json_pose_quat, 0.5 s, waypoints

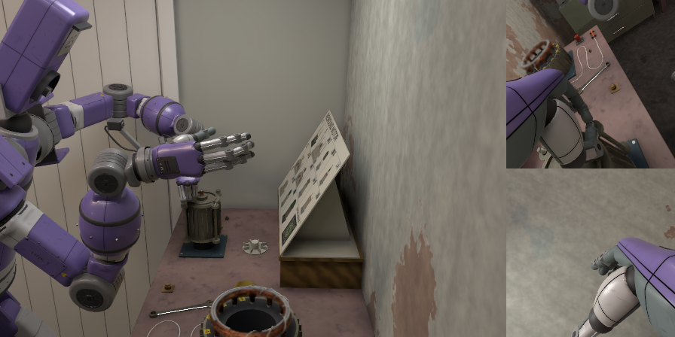R 544 -237 490, 83 53 18, 52 -85 10, 96, tips 15 -12 123, 21 106 124, 4 106 125, -13 107 122. L 432 188 162, 0 0 -100, 0 100 0, 2, tips 19 -34 106, 18 -57 109, 7 -45 63, -10 -43 56. Base. Camera 525 -1099 747, 7 93 -35, 100 -8 0
{"right": {"position": [0.544, -0.237, 0.490], "rotation": [0.177, -0.607, -0.209, -0.746], "gripper": 0.096, "thumb": [0.015, -0.012, 0.123], "index": [0.021, 0.106, 0.124], "middle": [0.004, 0.106, 0.125], "ring": [-0.013, 0.107, 0.122]}, "left": {"position": [0.432, 0.188, 0.162], "rotation": [0.001, 0.001, -1.000, -0.002], "gripper": 0.002, "thumb": [0.019, -0.034, 0.106], "index": [0.018, -0.057, 0.109], "middle": [0.007, -0.045, 0.063], "ring": [-0.010, -0.043, 0.056]}, "base": [0.000, 0.000, 0.000]}

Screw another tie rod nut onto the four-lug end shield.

{"right": {"position": [0.545, -0.237, 0.489], "rotation": [0.176, -0.608, -0.208, -0.746]}, "left": {"position": [0.430, 0.186, 0.161], "rotation": [0.002, -0.515, -0.857, -0.001], "gripper": 0.000, "thumb": [0.018, -0.041, 0.102], "index": [0.020, -0.049, 0.104], "middle": [0.007, -0.044, 0.063]}}
